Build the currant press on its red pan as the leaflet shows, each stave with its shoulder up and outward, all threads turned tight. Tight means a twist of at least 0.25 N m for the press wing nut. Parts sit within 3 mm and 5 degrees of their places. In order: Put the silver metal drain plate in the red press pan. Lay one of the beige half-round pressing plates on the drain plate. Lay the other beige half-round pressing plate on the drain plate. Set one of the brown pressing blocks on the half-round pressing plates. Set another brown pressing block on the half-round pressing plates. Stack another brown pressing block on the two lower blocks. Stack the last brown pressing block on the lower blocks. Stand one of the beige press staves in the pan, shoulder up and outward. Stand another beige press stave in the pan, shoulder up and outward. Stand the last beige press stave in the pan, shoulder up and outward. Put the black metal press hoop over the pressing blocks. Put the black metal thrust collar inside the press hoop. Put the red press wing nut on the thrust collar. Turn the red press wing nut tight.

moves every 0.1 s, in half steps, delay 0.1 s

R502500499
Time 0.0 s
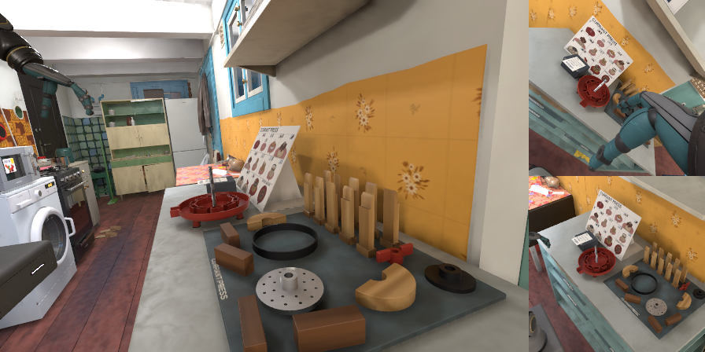C512 R380483412500600500598500521080t513490603i518589604m503590605e340455329

R502494499
R502480499e500482500
R502464499e500466500
R504458499e499454498
R503466497e499462498
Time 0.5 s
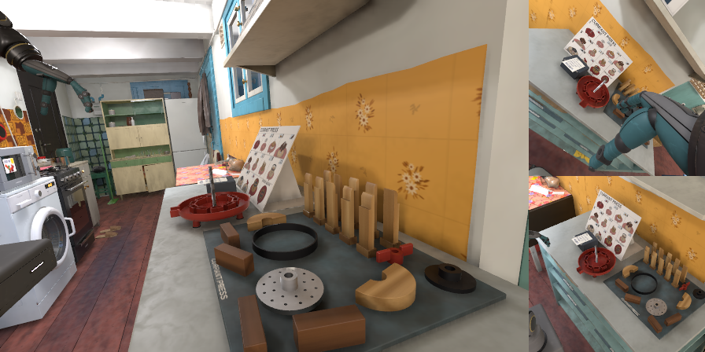C512 R380481412500600500598500521080t513490603i518589604m503590605e340452329

R503480497
hold
R502498499
hold
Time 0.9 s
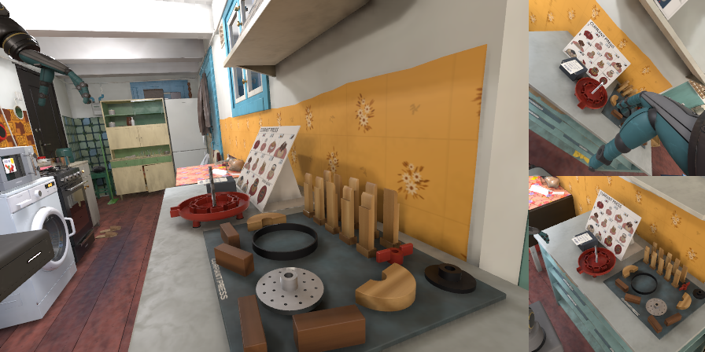C512 R380476412500600500598500521080t513490603i518589604m503590605e340448329

hold
B502499501
B510497503
B523493508
B538488513
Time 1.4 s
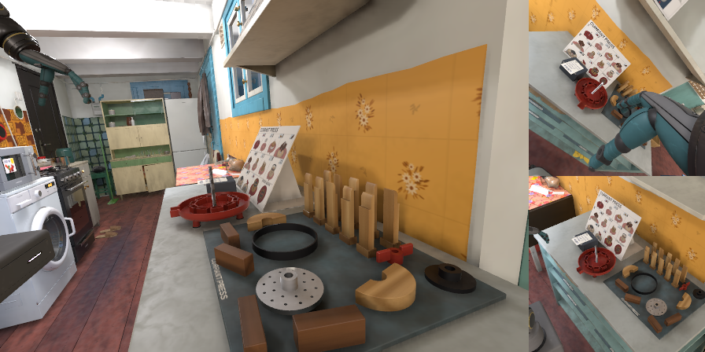C512 R381476412500600500598500521080t513490603i518589604m503590605e342448329

B550484518
B557482520
B560481522
B559481521
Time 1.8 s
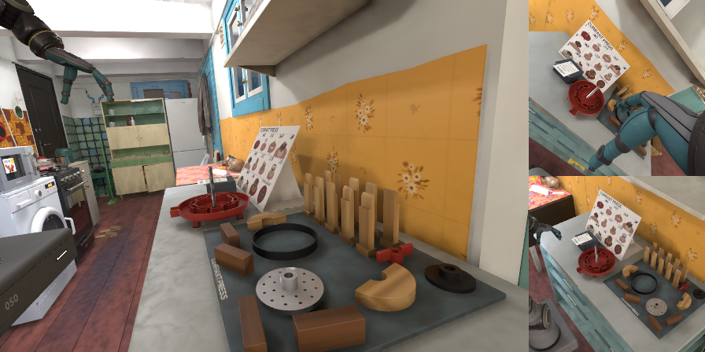C512 R397476412500600500597500525080t513490603i518589604m503590605e361448328

B554483519
B543486515
B530491511
R496498499 B514496505
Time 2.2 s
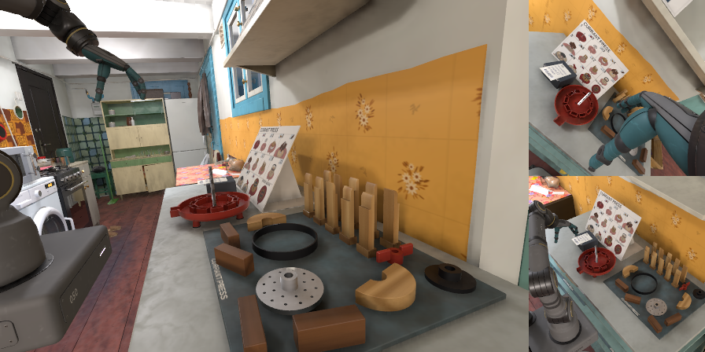C512 R416477414500600500595500531080t513490603i518589604m503590605e384448327

hold
hold
hold
hold
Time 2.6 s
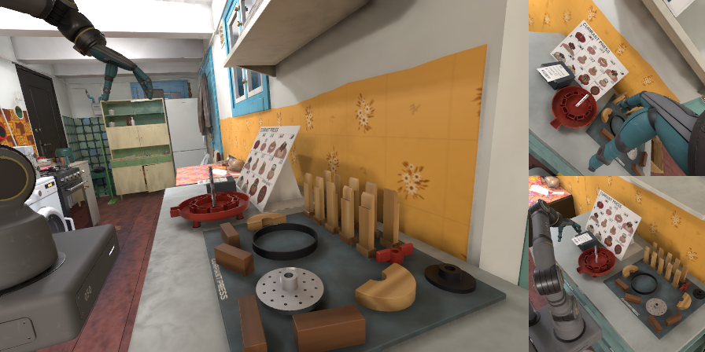C512 R418476414500600500595500531080t513490603i518589604m503590605e388448327

hold
hold
hold
R506502500
R517508500497498503500
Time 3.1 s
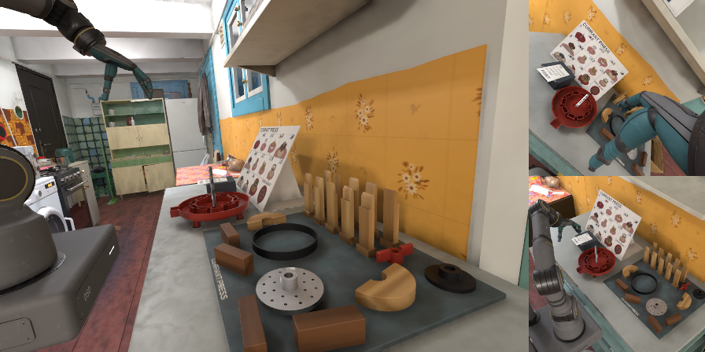C512 R418476414500600500595500531080t513490603i518589604m503590605e388448327

R535518502494498506500e497498514
R557530505491496510500e494496524
R582542502490494514500e493494532
R604554499491492516500e497494537
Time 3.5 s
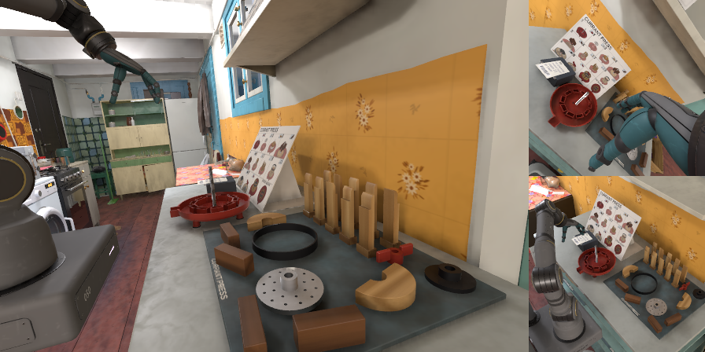C512 R424480415496600496594505533080t513490603i518589604m503590605e387447329

R627560486493492517500e500494542
R647566472498494518500e509494548
R665568451502496516500e517494547
R678570427507500512500e527494546
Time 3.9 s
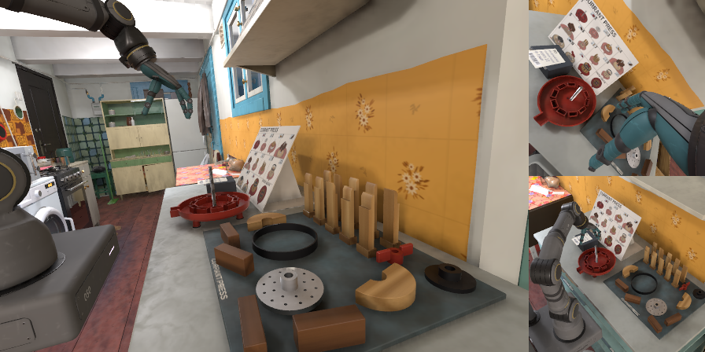C512 R444490413486599492592516536080t513490603i518589604m503590605e387446336

R685570401510504505500e535496538
R686568373514508497500e542498529
R678564346513514489500e545502520
R664560324509518484500
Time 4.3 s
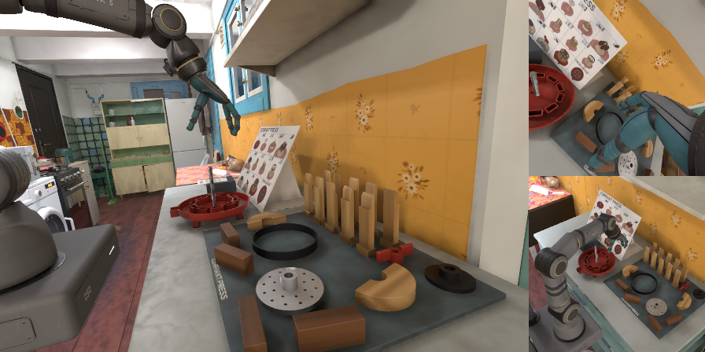C512 R475502396482598498592517536080t513490603i518589604m503590605e393446343

R642554310506522481500
R616548309501522480500
R590542319498522482500
R565536338494520483500
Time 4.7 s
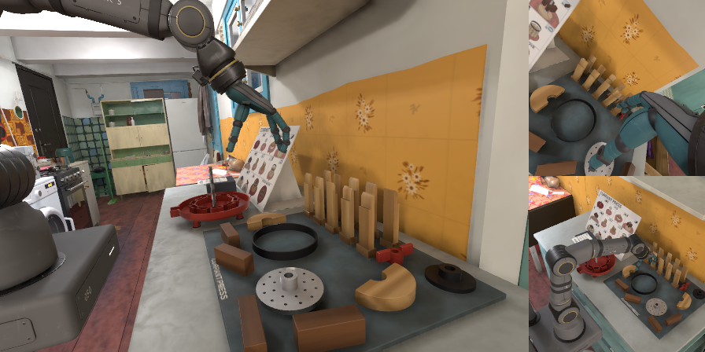C512 R498511366492600503597507525080t513490603i518589604m503590605e401446344

R542528368493518488500
R524518408494512489500
R511510449
R505504479499504496500
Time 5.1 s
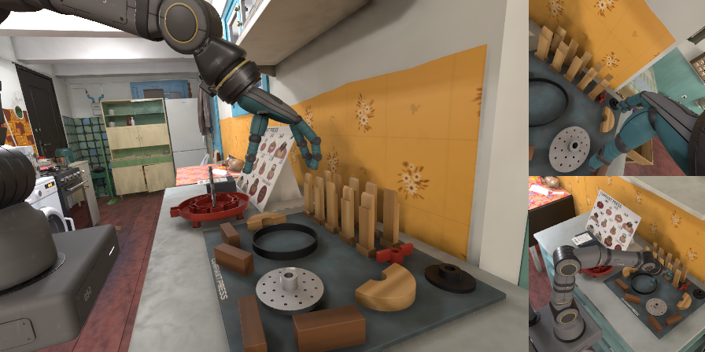C512 R506515345499600500599501516080t513490603i518589604m503590605e406447343

hold
R502500499
hold
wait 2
R502516499507500502500t500503501i500497501m500497500
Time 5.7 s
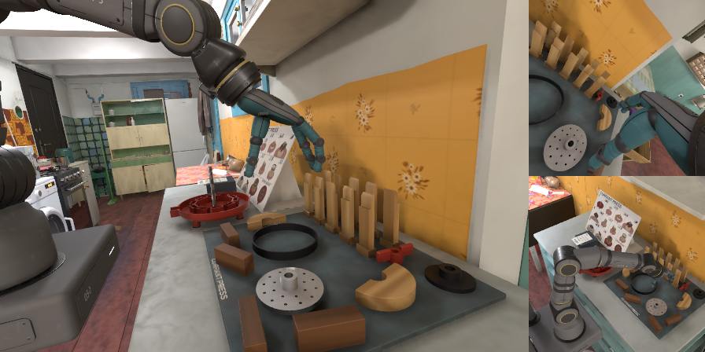C512 R506516343500600500599500514080t513490603i518589604m503590605e406447342

R501534497514500503500t500509501i500491501m500491500
R501568497525500506500t500512501i500489501m500488500
R502592495536498504500t500512500i500488500m500488500
R502614495544498505500t500511500i500489500m500488500
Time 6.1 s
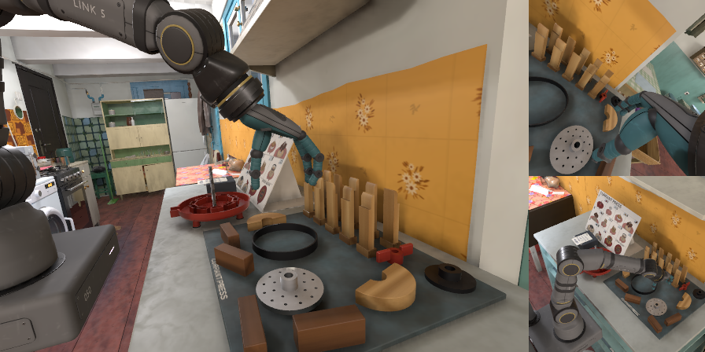C512 R506522343498600509599501515067t513499605i518579606m503580605e408447342

R503624490549500506500t500503500i500498500m500498500
R504624492547500506500t501516499i500490499m500494499
R504614492544500505500t500504500i500497500m500496500
R503590497533500503500t500510500i500494500m500495500
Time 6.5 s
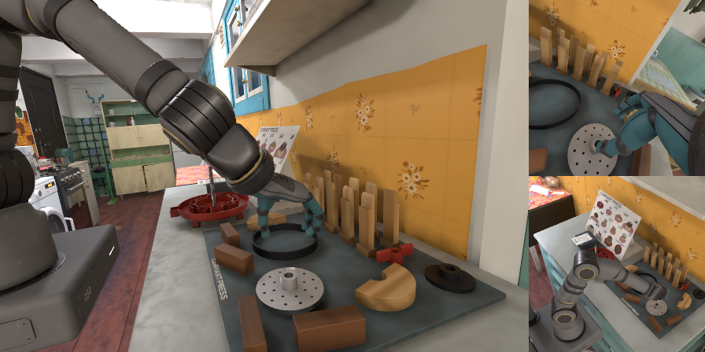C512 R506543343494593535599501515046t513511605i518569605m503572605e421452337

R501566497520500503500t499497500i500501500
R500536500509500501500
Rt500496500
hold
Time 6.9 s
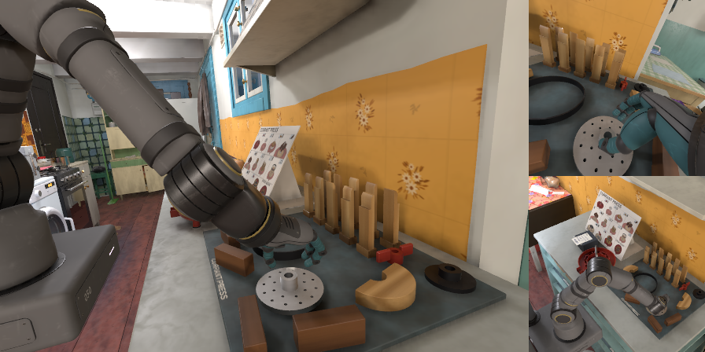C512 R506553343493588546599500516044t512511605i518568605m503568605e431459332

R500500500
hold
R500502500
R500514500
R498530501500502500500
R497540499
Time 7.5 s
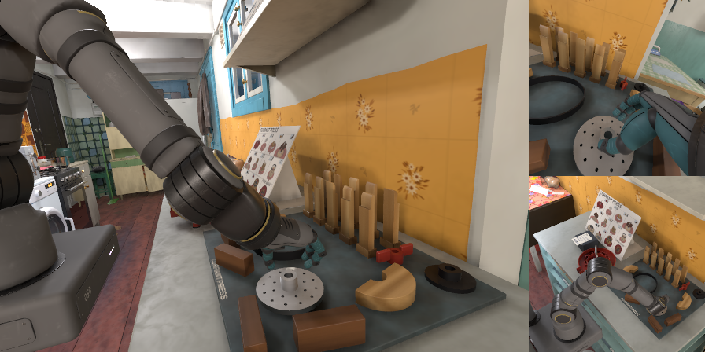C512 R506554343493588546599500515045t513510605i518569605m503568605e431459331

R497540499
R497528499
hold
hold
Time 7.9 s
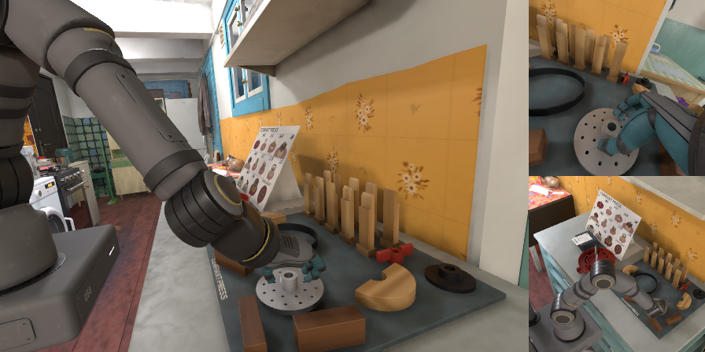C512 R506561343493588546599500515045t513510605i518569605m503568605e434462329

hold
Rt500503500i500497500m500497500
Rt500505500i500495500m500495500
Rt500505500i500495500m500495500
Rt500505500i500495500m500495500
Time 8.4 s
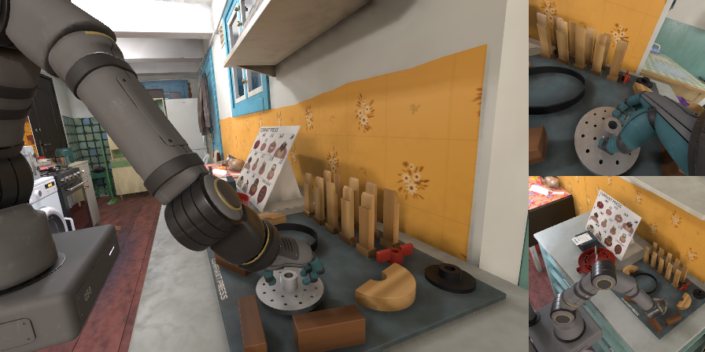C512 R506561343493588546599500515039t513513605i518565605m504565605e434462329

Rt500504500i500495500m500495500
Rt500504500i500495500m500495500
Rt500504500i500495500m500495500
Rt500504500i500495500m500495500
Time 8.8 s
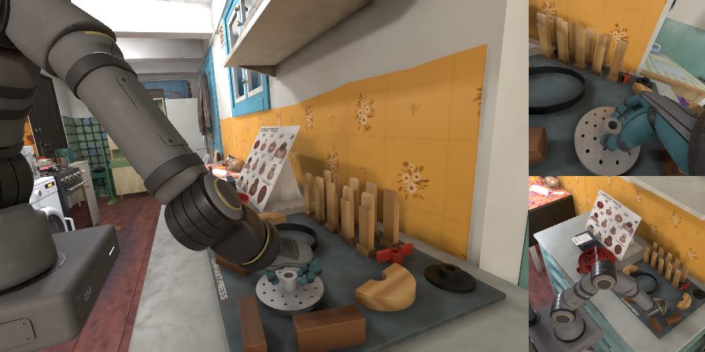C512 R506561343493588546599500515029t513518605i518560605m504559605e434462329

Rt500505500i500495500m500495500
Rt500505500i500497500m500495500
Rt500501500i500499500m500499500
Rt501514496i500491497m500496498
Rt502527490i499483494m500491496
Rt504535483i499477490m500488494
R500496500t503533484i499479491
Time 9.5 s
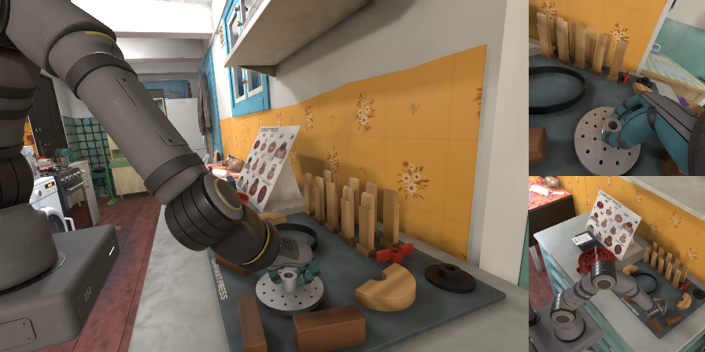C512 R506561343493588546599500515019t513523604i518555605m503555605e434462329

R501480502t504533484i498478491m501486495
R495458504m501486495
R480426516m501485494
R462404531500498500500
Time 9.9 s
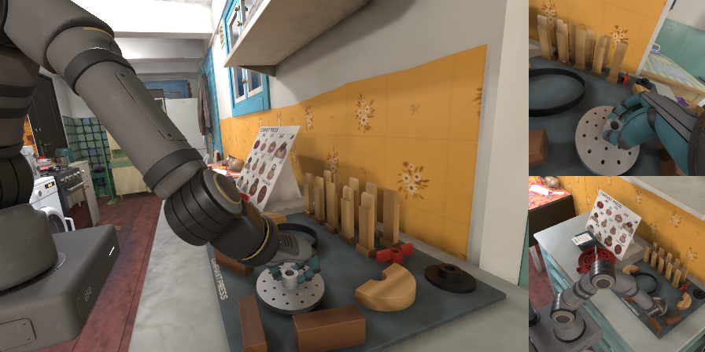C512 R506559343493588546599500514017t513525604i521553605m503556606e433461330

R448394557500492500500
R440404581500482500500
R438424605501472502500
R440444622501464502500
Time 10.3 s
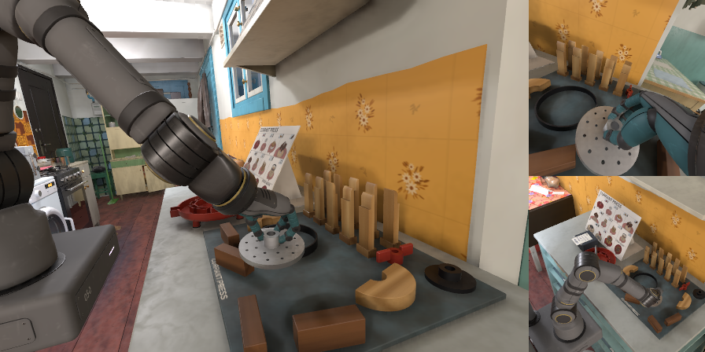C512 R498543351492589546598500518016t513525604i521552605m502556605e419452336

R443458631501460502500
R445464635501458502500
R445466635500458500500m502484493
R445466635500458500500
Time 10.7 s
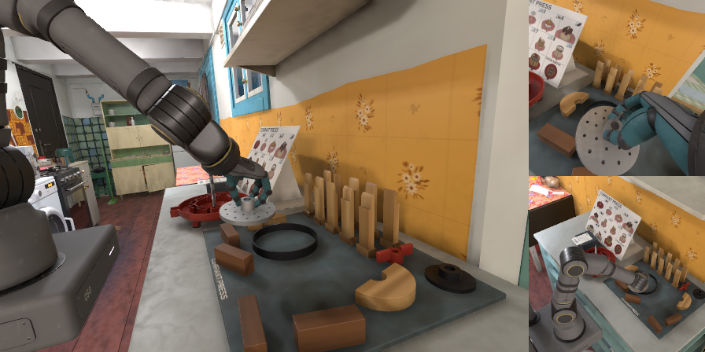C512 R488534372482588543592500538016t513525604i521552605m502556606e410448341

R445466635502458499500
R445466635503458501500
R445464635503458501500
R445464635500458500500t505532485i496479490
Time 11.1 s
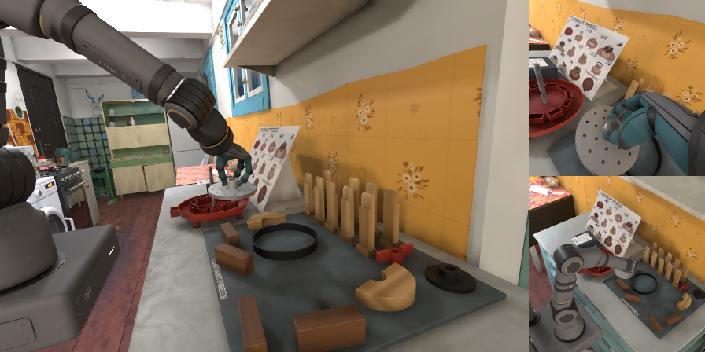C512 R478529395472589537580500560016t513525604i521552605m502556606e407447345

R445464635500458500500
R444466633500460500500
R445466635503460501500i501481492
R444466633503460501500
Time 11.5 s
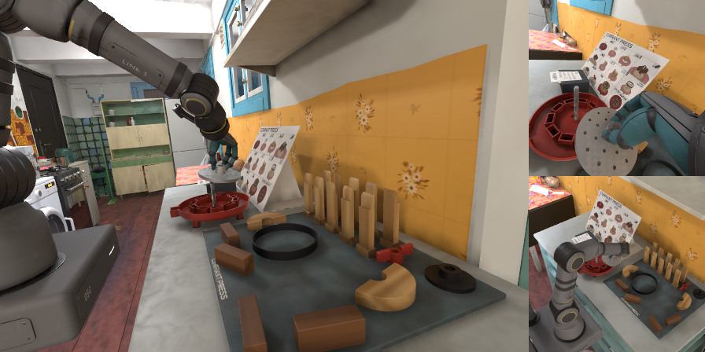C512 R468523418464589529563501578015t515525604i514552604m502554605e409448348

R445468630502460499500
R450476620502464499500t499532485i504482493
R464496588502474499500
R480516550500484500500t497531484
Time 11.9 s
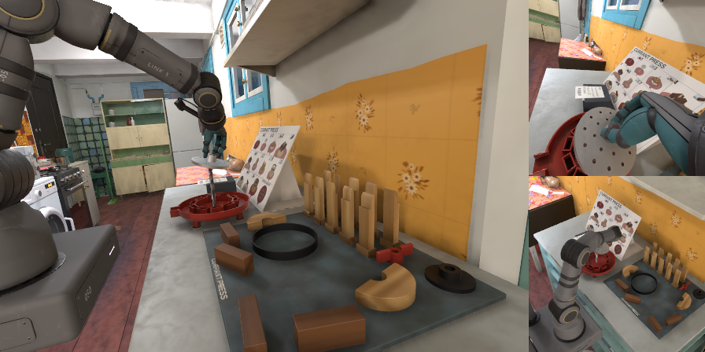C512 R459518440458588520543500590014t518525604i514552604m502554605e416451354

R493520517t497529485m502484492
Rt498529485i497487494m503477489
Rt504518491i497487494m501494499
Rt505515493m501496500
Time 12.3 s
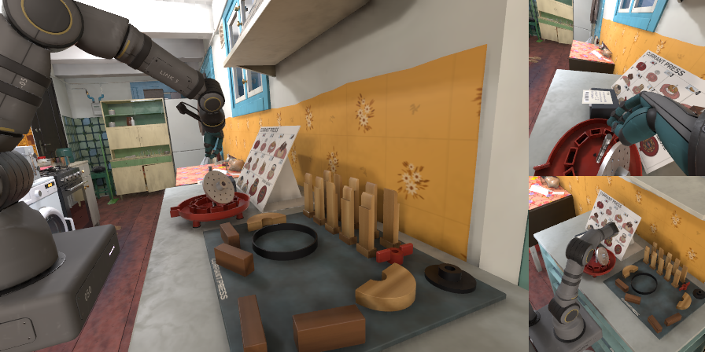C512 R456521446457589517537501593000t512543597i519542602m503544600e420453358

Rt501489507i500504504m501503505
Rt501492506i499503503m500501503
R502500499i498500502m500499502
Rt501499501i499496499m500499500
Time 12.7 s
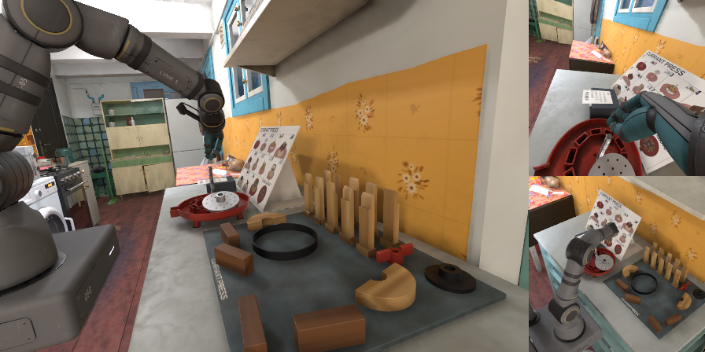C512 R456521446457589517537500593000t512539602i519545605m503545605e420453358

Rt501507498i499493498m500497499
R502500495t502514494i499490495m500496498
R507506485507502502500t502505498i500498499m500503500
R514516469511504502500t501486501i500514501m500513501
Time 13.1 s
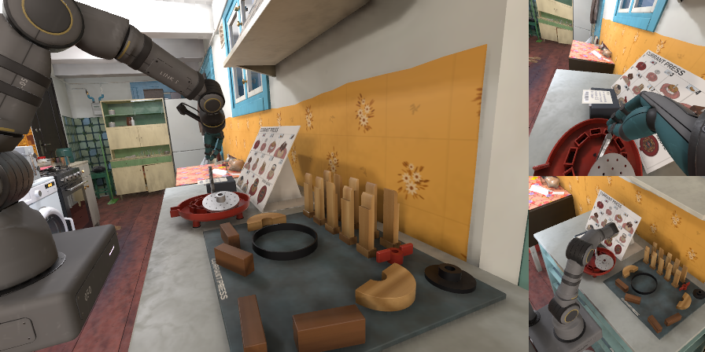C512 R456521446457589517537500593000t511538603i518543605m503543604e420454358

R523526458518508504500t501475502i500520501m499523501
R527530450521508505500t501473501i501522500m500518500
R528534447523510504500t500482500i500515499m500514500
R528536447521508505500
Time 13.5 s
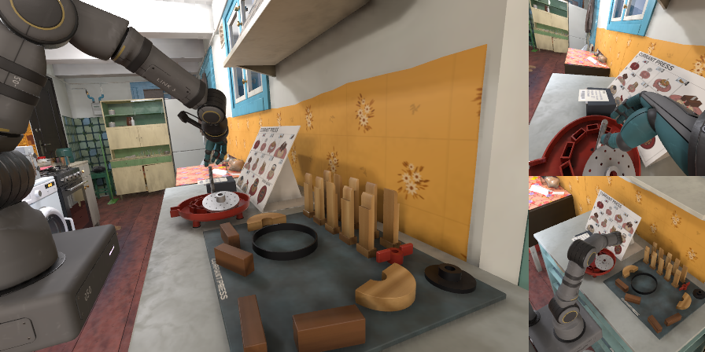C512 R459525440456585527541492591035t513515605i518563606m503564605e421453354

R526540448521508505500
R524542453519506506500
R519550463516506503500
R515554476511504502500
